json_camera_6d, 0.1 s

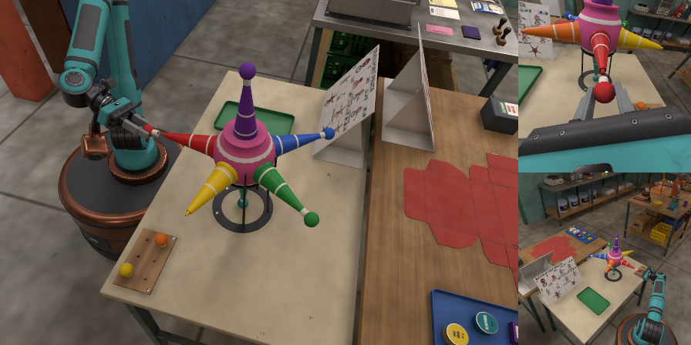R -313 -116 950, 85 52 8, -21 47 -85, 34. Base. Camera 928, 6 -64 -77
{"arm": {"position": [-0.313, -0.116, 0.950], "rotation": [0.479, -0.711, -0.515, -0.214, 0.474, -0.854], "gripper": 0.034}, "base": [0.000, 0.000, 0.000]}

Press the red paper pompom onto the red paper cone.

{"arm": {"position": [-0.312, -0.120, 0.949], "rotation": [0.460, -0.718, -0.523, -0.225, 0.475, -0.851], "gripper": 0.000}, "base": [0.000, 0.000, 0.000]}
